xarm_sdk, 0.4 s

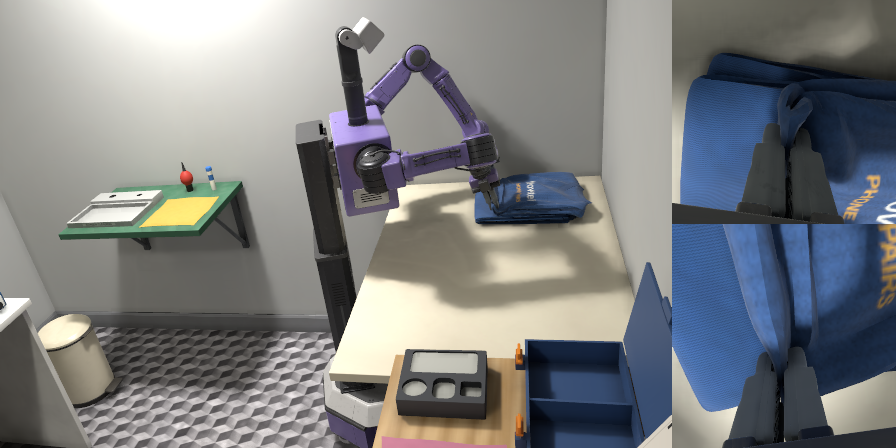R 468 16 67, 26 -7 -96, 92 -27 26, 9. L 524 208 68, 25 -8 -97, 93 -28 26, 8. Base. Camera -32 -1885 1068, -2 89 -45, 98 -6 -17
right.set_servo_cartesian([468.4, 15.8, 67.3, 164.7, -0.3, 73.6])
right.set_gripper_position(78)
left.set_servo_cartesian([523.8, 207.8, 67.8, 165.1, 0.2, 73.3])
left.set_gripper_position(68)
base.move(0.0, 0.0, 0.0)

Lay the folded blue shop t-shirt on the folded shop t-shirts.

right.set_servo_cartesian([463.8, 17.1, 65.2, 165.6, -0.1, 73.6])
right.set_gripper_position(46)
left.set_servo_cartesian([520.3, 208.7, 66.8, 166.0, 0.0, 73.3])
left.set_gripper_position(37)
base.move(0.1, 0.0, 0.0)
